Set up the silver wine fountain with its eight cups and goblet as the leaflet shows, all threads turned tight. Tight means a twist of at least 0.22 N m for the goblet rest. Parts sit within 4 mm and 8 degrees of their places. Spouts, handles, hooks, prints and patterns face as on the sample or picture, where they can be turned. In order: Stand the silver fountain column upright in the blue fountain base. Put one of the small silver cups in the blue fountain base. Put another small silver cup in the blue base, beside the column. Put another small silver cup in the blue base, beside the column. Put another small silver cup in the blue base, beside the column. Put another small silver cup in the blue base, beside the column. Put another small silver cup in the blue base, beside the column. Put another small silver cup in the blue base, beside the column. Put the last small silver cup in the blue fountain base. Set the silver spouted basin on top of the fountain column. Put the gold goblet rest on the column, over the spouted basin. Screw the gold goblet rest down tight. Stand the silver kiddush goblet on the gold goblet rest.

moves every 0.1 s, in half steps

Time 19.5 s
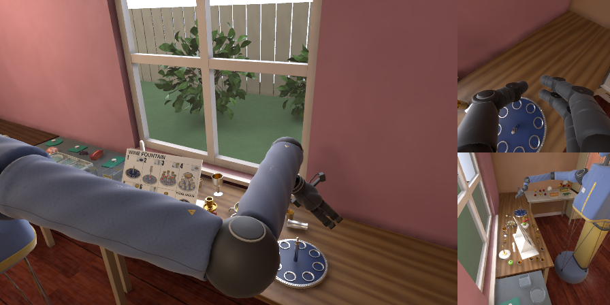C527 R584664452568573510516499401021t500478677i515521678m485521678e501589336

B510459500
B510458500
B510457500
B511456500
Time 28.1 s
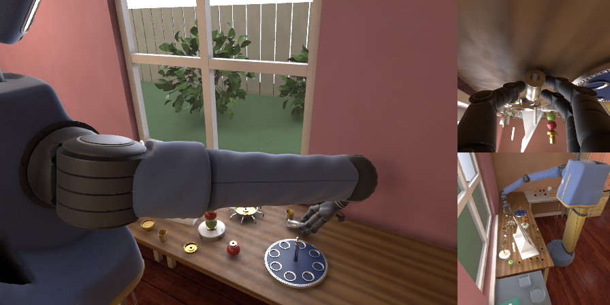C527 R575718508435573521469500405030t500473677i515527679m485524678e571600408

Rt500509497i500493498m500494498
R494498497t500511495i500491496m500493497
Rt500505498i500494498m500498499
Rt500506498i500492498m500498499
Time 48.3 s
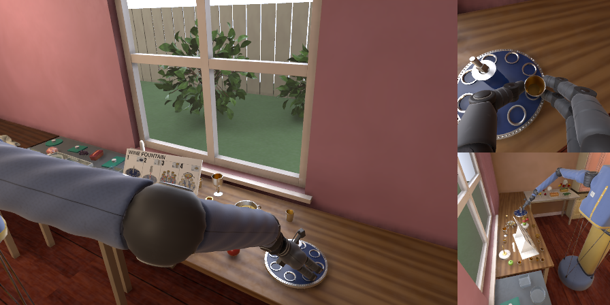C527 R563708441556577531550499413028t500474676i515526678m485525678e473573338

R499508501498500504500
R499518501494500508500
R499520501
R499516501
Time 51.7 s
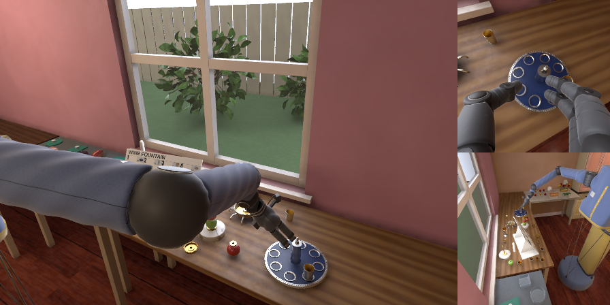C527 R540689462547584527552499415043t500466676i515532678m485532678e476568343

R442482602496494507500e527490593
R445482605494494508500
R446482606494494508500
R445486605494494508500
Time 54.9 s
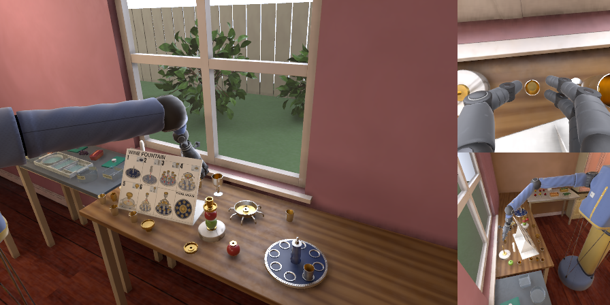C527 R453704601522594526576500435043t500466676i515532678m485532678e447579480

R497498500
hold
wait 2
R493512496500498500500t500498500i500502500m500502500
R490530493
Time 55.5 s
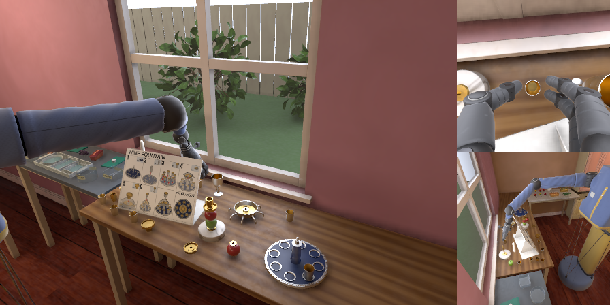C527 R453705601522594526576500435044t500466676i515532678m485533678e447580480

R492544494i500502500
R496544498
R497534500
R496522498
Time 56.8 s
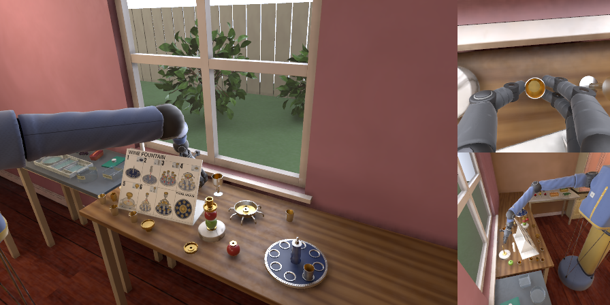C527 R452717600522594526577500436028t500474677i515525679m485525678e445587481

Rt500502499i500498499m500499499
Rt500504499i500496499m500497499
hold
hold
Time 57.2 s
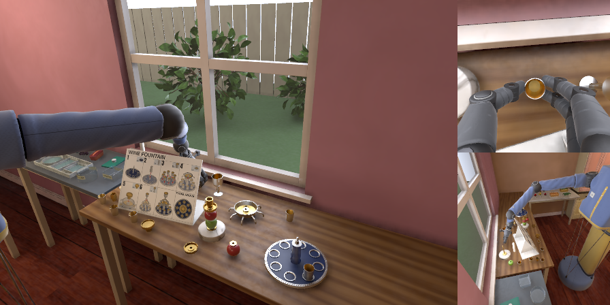C527 R452717600522594526577500436027t500474676i515524678m485524678e445587481

Ri500498499
hold
hold
R499478499
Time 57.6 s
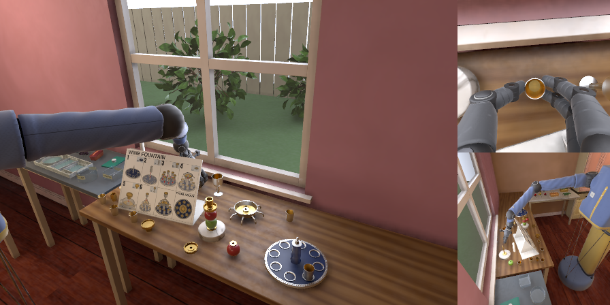C527 R452716600522594526577500436027t500474677i515524678m485524678e445587481

R499456496
R505430490
R508416482499500501500
R519404471497500503500
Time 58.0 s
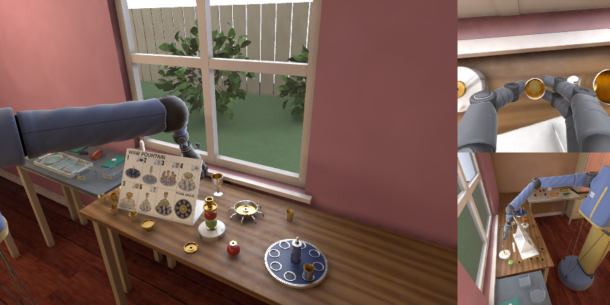C527 R454702598522594526577500436027t500474677i515524678m485524678e450579477

R526406461494500503500
R542410452494502503500
R551420443496502504500
R563436435496502504500
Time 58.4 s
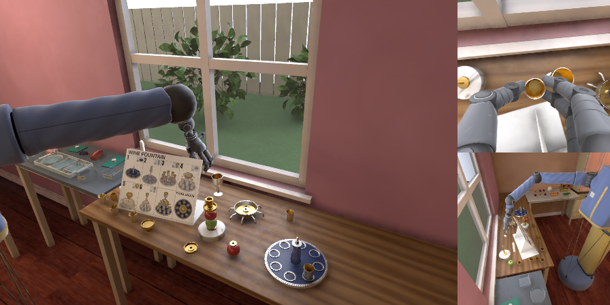C527 R463685587520595524576500435027t500474677i515524678m485524678e458568467

R571450430494502503500
R576468426
R578480423497502503500e536484436
R579492420
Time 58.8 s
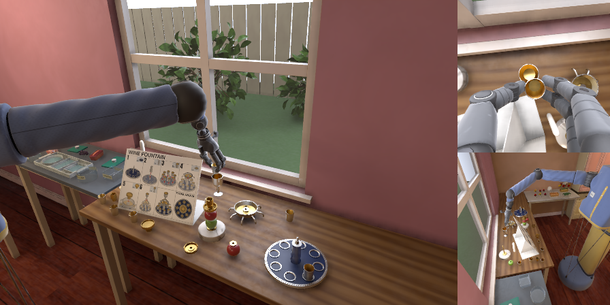C527 R480679572518596521575500434027t500474677i515524678m485524678e467562453

R579496420499502501500
R576504417
R577504419499502499500
R574508419501502499500
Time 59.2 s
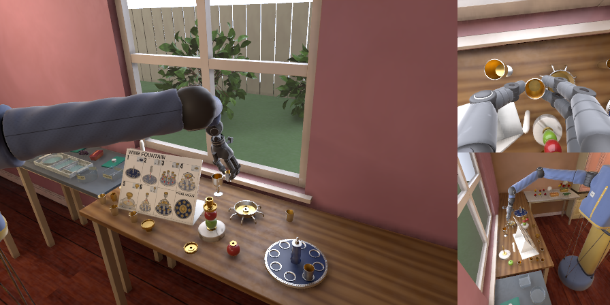C527 R496681555519596521575500433027t500474677i515524678m485524678e474561437

R571510418501502499500
R573510417501502499500
R574508419501502499500
R574508416501502499500
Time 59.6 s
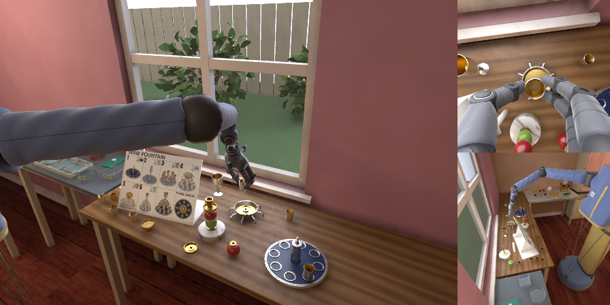C527 R512683538519596522574500432027t500474677i515524678m485524678e479563420

R574508416501502499500
R573506417501502499500e512504439
R573506417500502497500
R573506417500502497500
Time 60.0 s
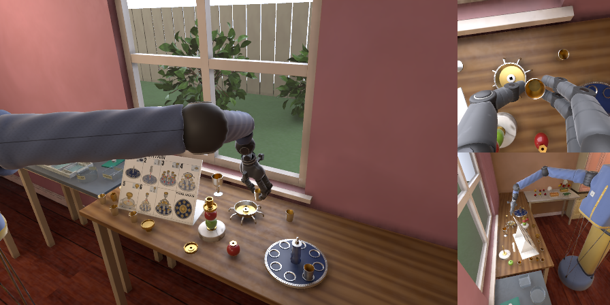C527 R528685520521595522573500431027t500474677i515524678m485524678e482563406

R573508417
R573506417500502500500
R573506417501504499500
R571508418
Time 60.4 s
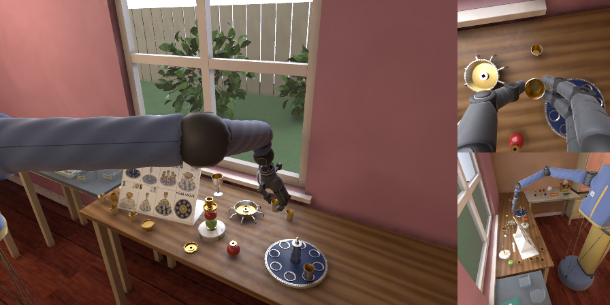C527 R544688503521595522572500430027t500474677i515524678m485524678e483564394

R573512417
R571516418
R570524423500502500500
R561540431
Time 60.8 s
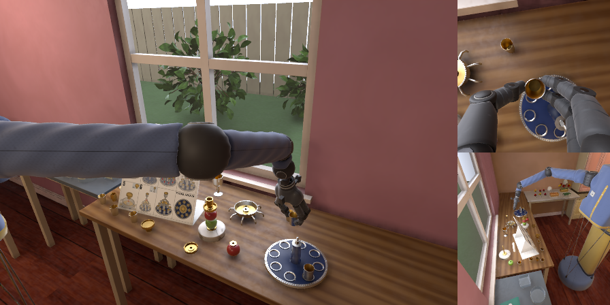C527 R560693487521595522571501430027t500474677i515524678m485524678e483567386

R548552443500502497500e501526510
R528556465500502497500e499528520
R510552485e498532524
R499536496e498532521
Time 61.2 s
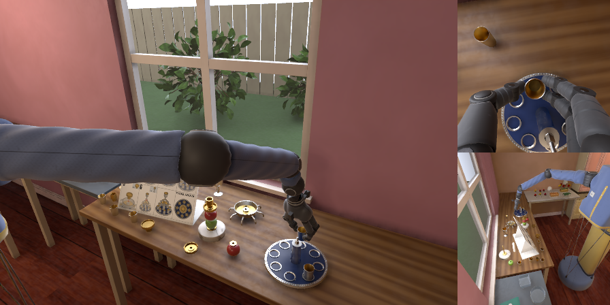C527 R566705480522595522570501429027t500474677i515524678m485524678e483572387

R497520497e498520518
R496506498e500514517
hold
hold
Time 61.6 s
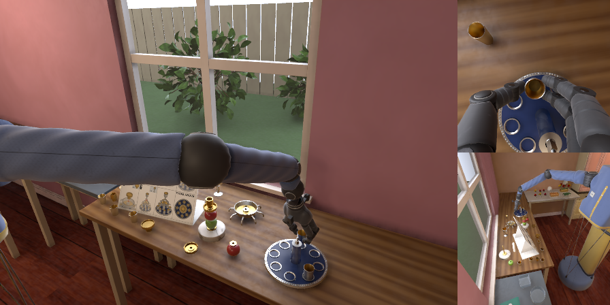C527 R566708480522595522570500429027t500474677i515524678m485524678e483573387

R497496500
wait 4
R496494498
hold
R496494498
hold
hold
R496508498498500504500
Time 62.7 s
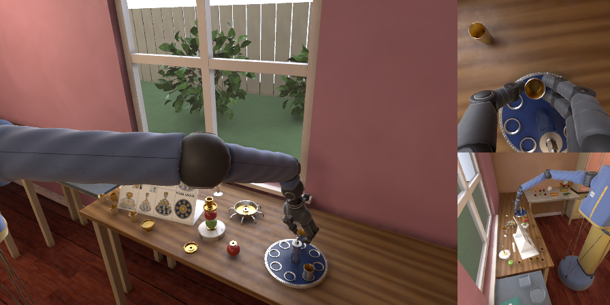C527 R565707480522595522570500429027t500474677i515524678m485524678e483573387

R494520497497500508500
R494522500
R497516500500500503500
R497508497
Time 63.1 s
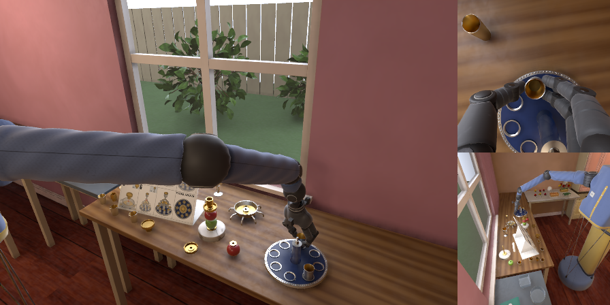C527 R565712480518596521570502429027t500474677i515524678m485524678e482576391

hold
hold
hold
R497496500
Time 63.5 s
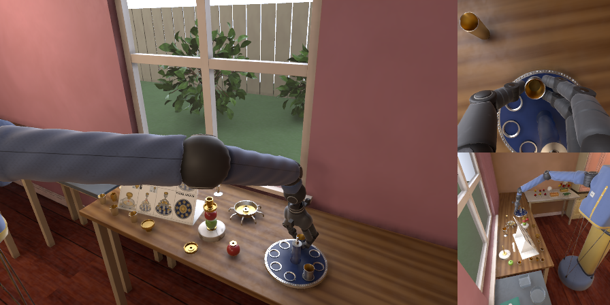C527 R565713480518596521570503429027t500474677i515524678m485524678e482576391

hold
hold
hold
Rt500502500i500499500m500498500
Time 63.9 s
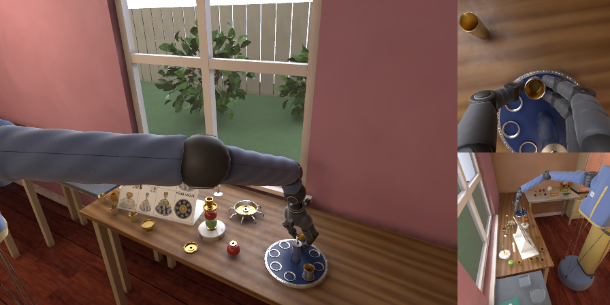C527 R565713480518596521570503429027t500474677i515524678m485524678e482576391

Rt500501500i500499500m500499500
Rt500498500i500502500m500502500
Rt500497500i500503500m500503500
Rt500496500i500504500m500504500
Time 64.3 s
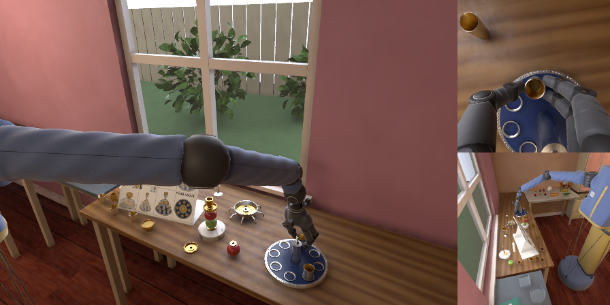C527 R565713480518596521570503429032t500472677i515526678m485527678e482576391

Rt500494500i500506500m500507500
Ri500505500
Ri500504500
hold
Rt500499500
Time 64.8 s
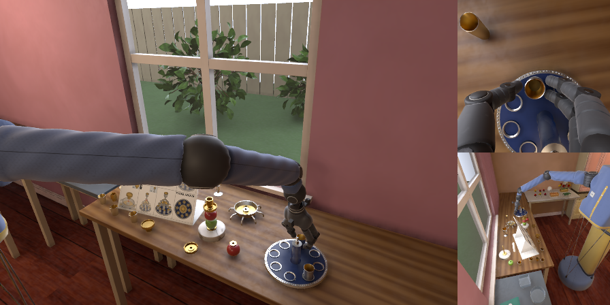C527 R565713480518596521570503429044t500466677i515532678m485533678e482576391

hold
hold
R496480498
R496464498
R496450501
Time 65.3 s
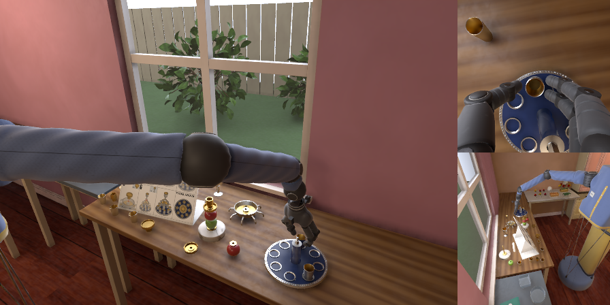C527 R565709480518596521570503429044t500466677i515532678m485533678e483575390

R494446508502502496500
R487442527507508490500
R479442545513512485500
R476452562518516478500
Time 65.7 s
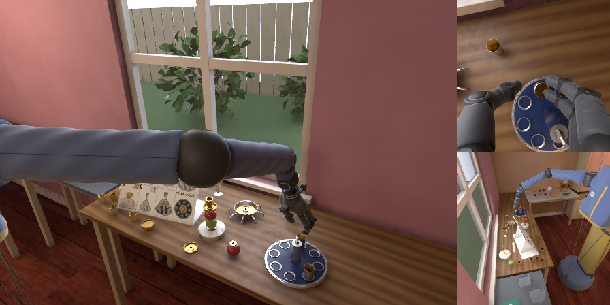C527 R563697487527593526566501425044t500466677i515532678m485533678e483570384

R471466571520518475500
R468480577520520475500
R468486577519520474500
R470492578519520471500
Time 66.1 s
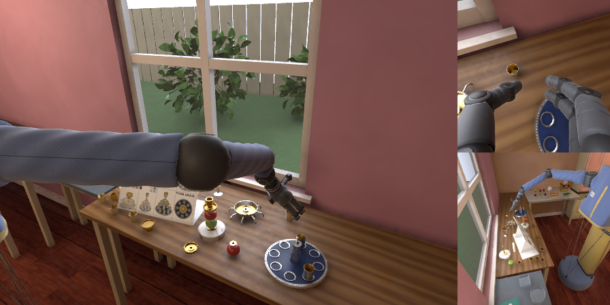C527 R558693503548582532554501416044t500466677i515532678m485533678e483572383

R472498578518518469500
R478512579516518471500e497534569
R485526575513516473500e494540583
R497538558510512479500e491544578
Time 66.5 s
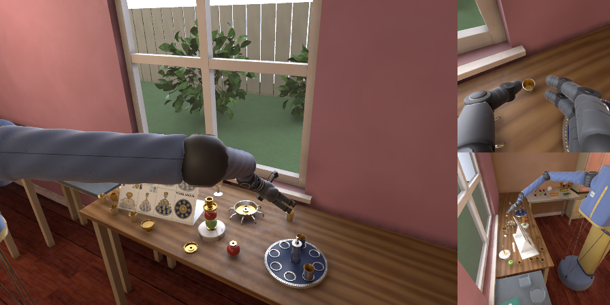C527 R555697519566568532544500410044t500466677i515532678m485533678e482578395

R505542537506506486500
R507530516
R503518503
R501504499
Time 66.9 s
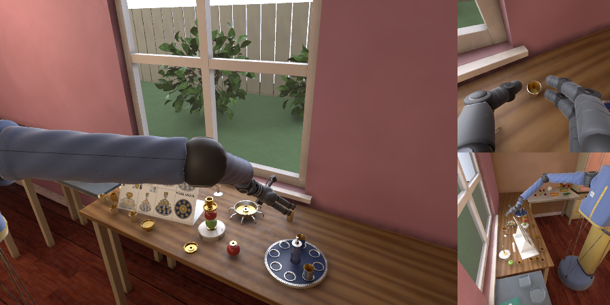C527 R557703522569564532542500409044t500466677i515532678m485533678e481583403

R499500499
hold
hold
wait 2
R499496499
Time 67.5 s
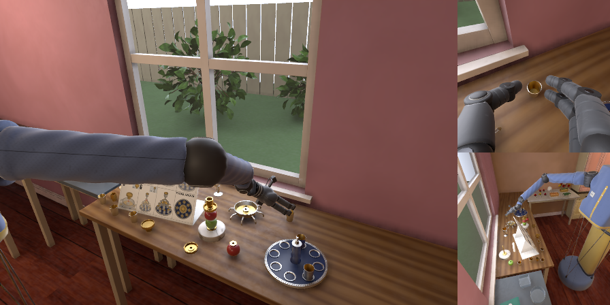C527 R557704523569564532542500409044t500466677i515532678m485533678e481583403

hold
R499496499
hold
hold
R499510496500502500500t500498500i500502500m500502500
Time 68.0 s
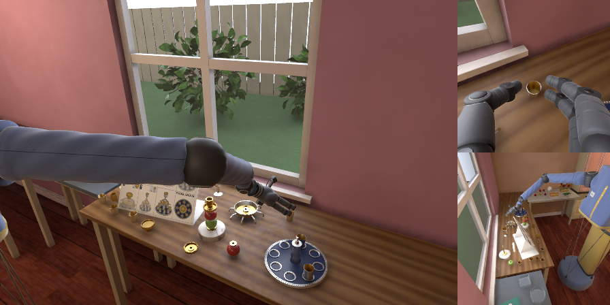C527 R557704523569564532542500409044t500466677i515532678m485533678e481583403

R500524494
R506538500
R511540506
R514540509
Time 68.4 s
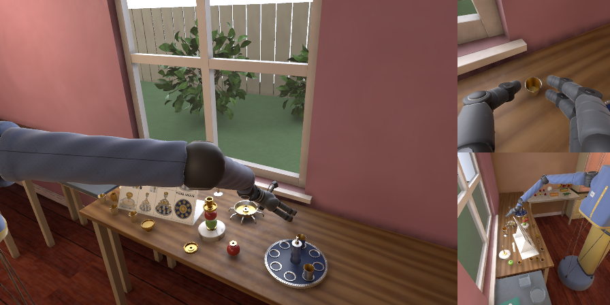C527 R559711523569565532541500409048t500464677i515534678m485535678e480588407

R513534505
R507522504
R504512502
hold
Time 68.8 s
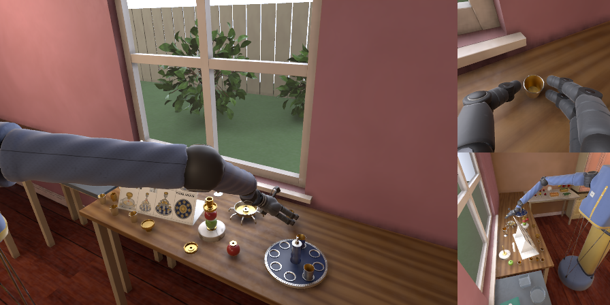C527 R562718524570565532541500409048t500464677i515534678m485535678e478592411

R499500499
R497496500
hold
hold
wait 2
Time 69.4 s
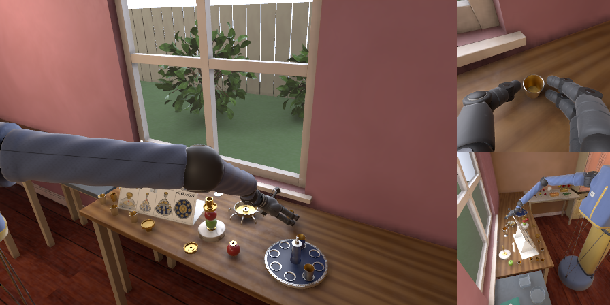C527 R562718524570564532541500409048t500464677i515534678m485535678e478592411

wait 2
Rt500509500i500491500m500491500
Rt500513500i500488500m500487500
Rt500505500i500497500m500496500
Rt500504499i500497499m500496499
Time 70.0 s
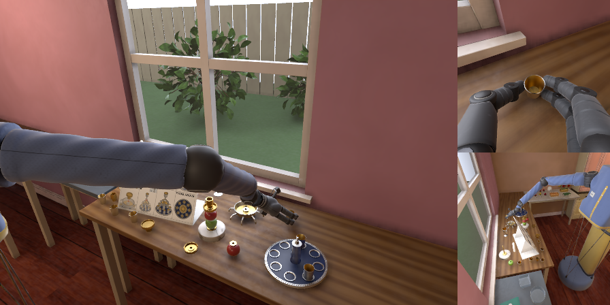C527 R562718524570564532541500409032t500473677i515527678m485527679e478592411

Rt500503499i500497499m500498499
Rt500504499m500496499
hold
hold
R496476498
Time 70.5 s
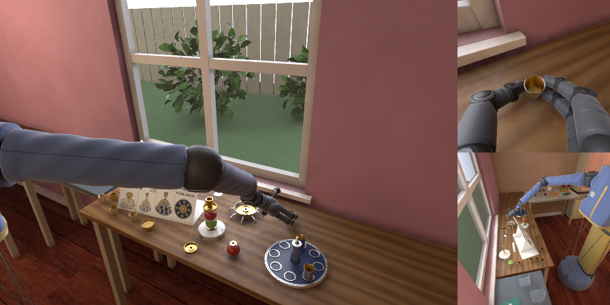C527 R562718524570564532541500409029t500474677i515526678m485525678e478592411

R494456494500502500500
R489434474500512500500
R480426450500520500500
R474428429500530500500
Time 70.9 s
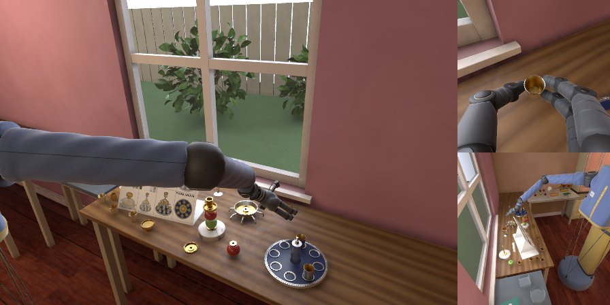C527 R560707519572564527535500406029t500474677i515526678m485525678e480586404

R471442414501536501500
R470454410501540501500e504496472
R468466409500540500500e500506483
R468478411499540501500e499514496
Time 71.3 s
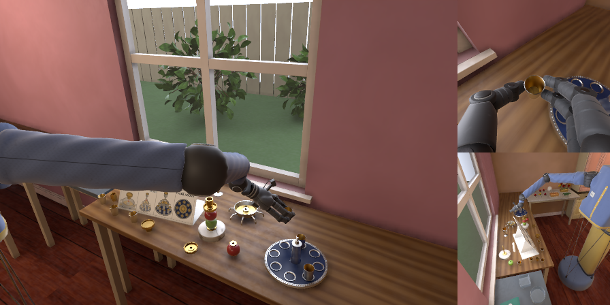C527 R554697500576565509510502400029t500474677i515525678m485525678e481584395

R470492413499540501500e497524503
R474514423499536501500e495528515
R476534437499528499500
R484548460499518499500
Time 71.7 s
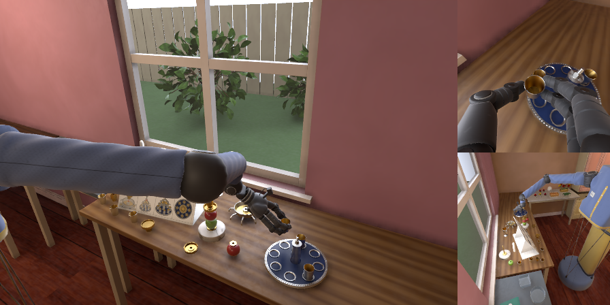C527 R549700484575565491486502401029t500474677i515525678m485525678e481588394

R492550480
R496538496499504501500
R496520498
R496506498
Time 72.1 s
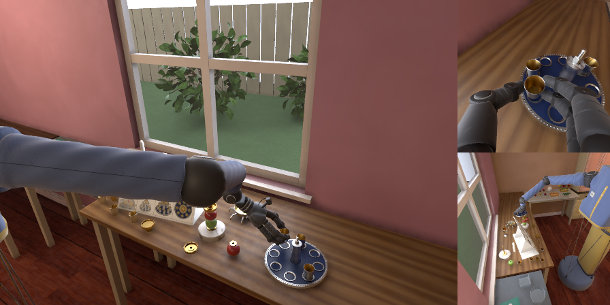C527 R548708482574566488482502402029t500474677i515525678m485525678e480592397

R497500497
R496498498
hold
hold
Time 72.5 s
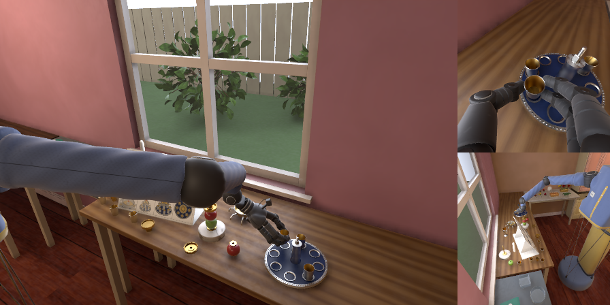C527 R548709481574566488482502402029t500474677i515525678m485525678e480593397

hold
R500508497
R500520494499502501500
R500522494
R499516499499500501500
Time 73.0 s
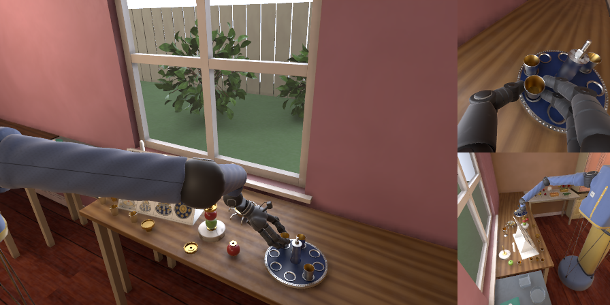C527 R549713481574566487481501402029t500474677i515525678m485525678e479594399

R496508498
R496502498
R496498498
hold
